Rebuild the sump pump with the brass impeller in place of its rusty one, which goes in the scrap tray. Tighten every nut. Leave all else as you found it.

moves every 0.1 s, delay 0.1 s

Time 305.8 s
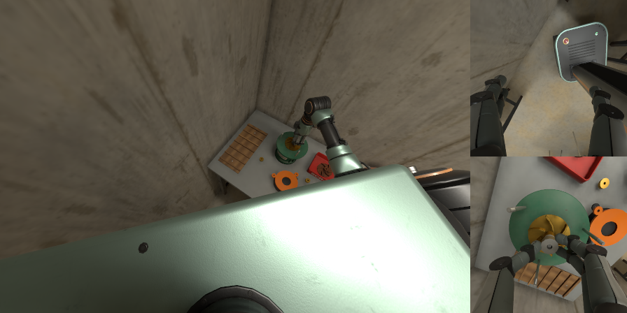C564 R581673357500600500488500401020t500481646i512518647m488518647e591616278 L432704224500600500600500494126t500575646i512426647m488426647e440597162

R500500499500544500500t500513494i500491496m500488496
R500499499500554500500t500512495m500489496
R500499499500559500500t500513495m500489496
R500499499501560500500i500491497
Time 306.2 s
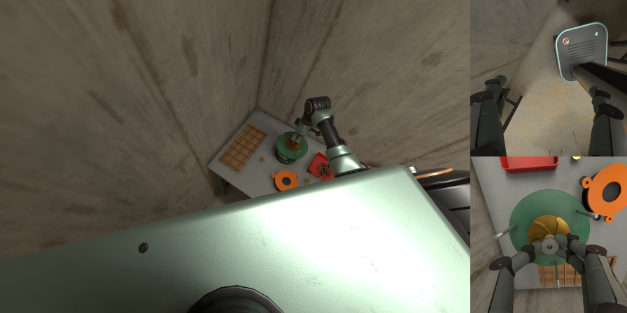C564 R581673357500600500424500435017t500482645i512517646m488516646e591616278 L432704224500600500600500494126t500575646i512426647m488426647e440597162

R500499499501561500500
R500499498500560500500t500513495m500489496
R500499498500561500500m500488496
R500499499500561500500t500514495i500490497
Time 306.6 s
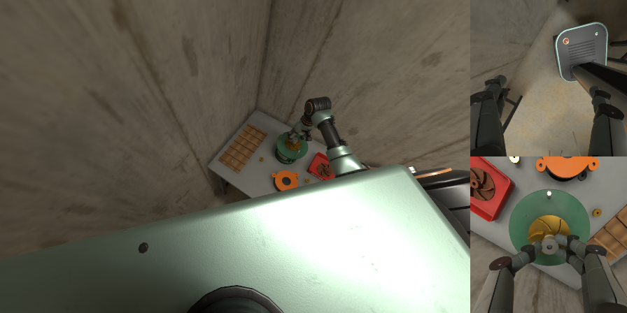C564 R581673357500600501401500515017t500482645i512517646m488516646e591616278 L432704224500600500600500494126t500575646i512426647m488426647e440597162

R499499499500560500500
R499499499500561500500t500514494
R499499499500560500500t500515494
R499499499500561500500i500489496m500487496
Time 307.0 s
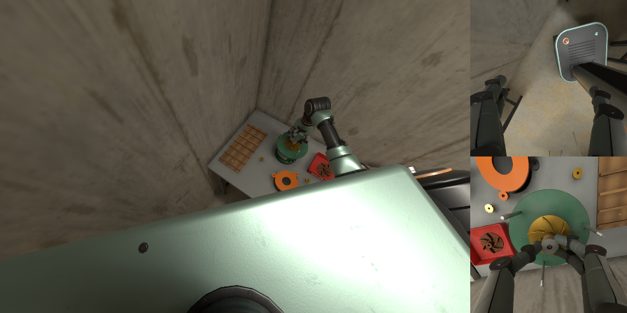C564 R581673356500600500437500578017t500482645i512517646m488516646e591616278 L432704224500600500600500494126t500575646i512426647m488426647e440597162

R499499499500561500500
R499499499500562500500t500516494
R499499499500562500500
R499499499500561500500t500516493i500488496m500486495
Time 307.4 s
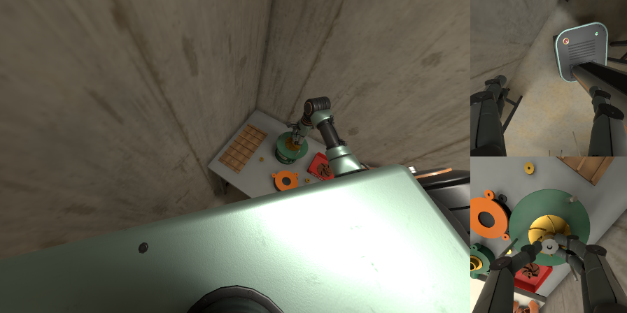C564 R580673356500600500517500599017t500482645i512516646m488516647e591616278 L432704224500600500600500494126t500575646i512426647m488426647e440597162

R499499500500561500500t500517493
R499499500500561500500
R499499500500561500500
R499499500500561500500
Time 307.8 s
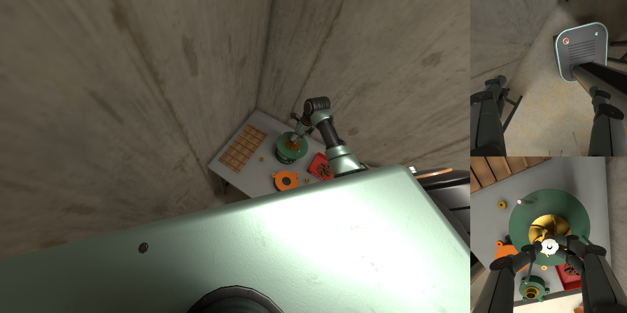C564 R580673356500600499585500552016t500483645i512516646m488516647e591616278 L432704224500600500600500494126t500575646i512426647m488426647e440597162

R500499500500561500500
R500499500500561500500
R500499500500561500500
R500499500500560500500
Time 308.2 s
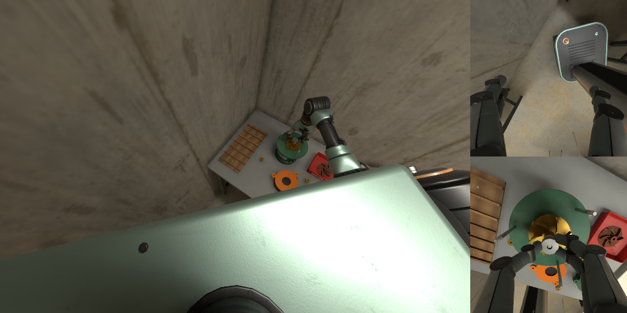C564 R580674357500600499592500460016t500483645i512516646m488516647e591616278 L432704224500600500600500494126t500575646i512426647m488426647e440597162

R500499500500551500500
R500499500500539500500
R500499499500523500500
hold
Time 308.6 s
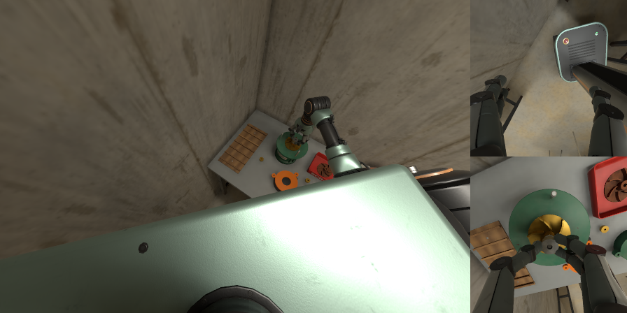C564 R580674357499600499557500418016t500483645i512516646m488516647e591616279 L432704224500600500600500494126t500575646i512426647m488426647e440597162

hold
hold
R500499499501497500500t500509497i500494498m500493498
R500499499501493500500t500501500i500499500m500499500
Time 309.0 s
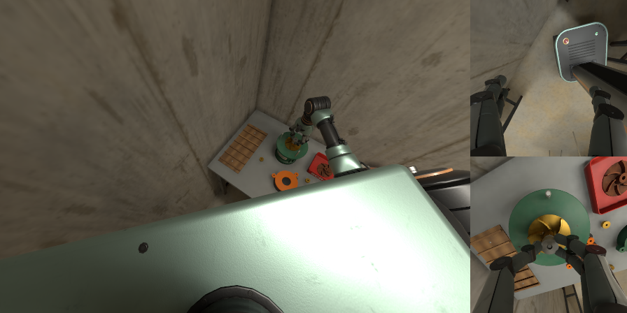C564 R580674357499600500555500417017t500482645i512516646m488516647e591616278 L432704224500600500600500494126t500575646i512426647m488426647e440597162

R499499499500482500500t500498500i500501500m500501500
R499499499500470500500t500497500i500503500m500503500
R499499499500456500500t500497500i500504500m500504500
R500499499500445500500t500495500i500506500m500507500
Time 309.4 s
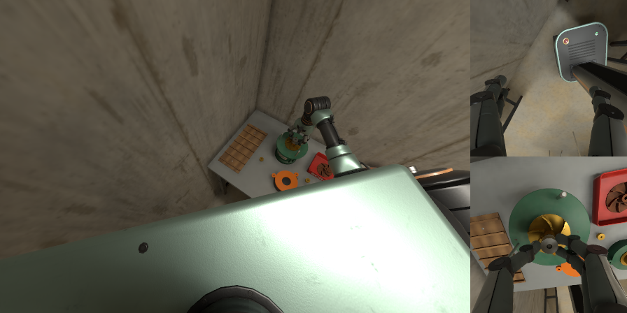C564 R580673357499600500583501444023t500479646i512520647m488519647e591616278 L432704224500600500600500494126t500575646i512426647m488426647e440597162

R500499499500439500500i500504500m500507500
R499500499500438500500m500504500
R499499498500438500500i500501500
R500499498500438500500
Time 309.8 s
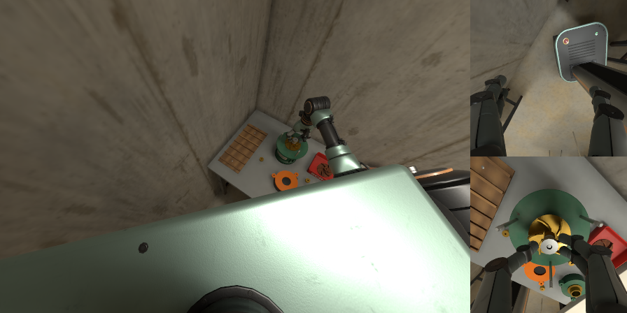C564 R580674357500600499599500515032t500475646i512523647m488525647e591616278 L432704224500600500600500494126t500575646i512426647m488426647e440597162

R501499498500439500500
R500499499500439500500
R500499499500439500500
R500499499500439500500
